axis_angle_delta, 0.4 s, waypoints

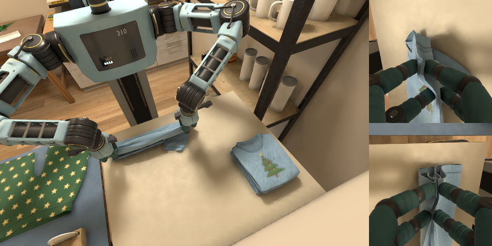R 367 -169 84, -33 2 -95, -94 6 33, 1, tips 18 -1 129, 19 16 129, -19 10 129, -19 -6 128. L 385 140 86, -33 2 -94, 94 -6 -33, 0, tips 18 -2 129, 19 -19 130, -19 1 128, -19 17 129. Base. Camera 797 -22 643, -58 22 -78, 43 90 -7

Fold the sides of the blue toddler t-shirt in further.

right position: 4.4 -0.3 -3.7; rotation: 0.11 0.99 0.01 6.0; gripper: 0.0; thumb: 0.0 2.4 -1.8; index: 0.0 -3.8 -2.6; middle: 0.0 -3.4 -2.5; ring: 0.0 3.2 -2.4
left position: 4.5 -0.3 -3.7; rotation: 0.04 1.00 -0.01 6.0; thumb: 0.0 -2.5 -1.9; index: 0.0 3.9 -2.4; middle: 0.0 3.3 -2.9; ring: 0.0 -3.5 -2.2
